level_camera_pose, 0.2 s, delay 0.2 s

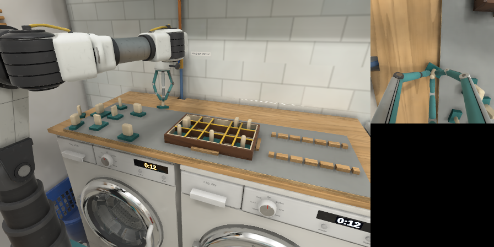R -121 369 1091, -4 100 -6, -79 -7 -61, 13, tips 0 -12 199, 12 7 199, -10 6 199. Base. Camera 427, -1 43 90, 100 2 0
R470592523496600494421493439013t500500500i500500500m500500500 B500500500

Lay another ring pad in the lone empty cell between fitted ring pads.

R470591523496600494421493439000t500510497i487493495m513492495
